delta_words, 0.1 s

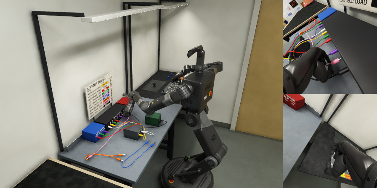R 375 948 2249, 0 100 0, -84 0 54, 16, tips 17 25 106, 17 69 107, 6 44 74, -10 40 66, -22 39 60. L -154 1094 1829, -14 98 12, 42 -5 91, 0, tips 17 -38 106, 18 -57 108, 7 -43 74, -10 -40 66, -21 -39 60. Base. Camera 1947, 0 43 90, 100 1 0

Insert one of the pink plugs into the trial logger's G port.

R right 1 tipaway 0 open 1t500500500i500500500m500500501r500500500l500500500 L left 8 up 1 away 4 tipaway 0t500500500i500500500m499500500l500500500 B500500500
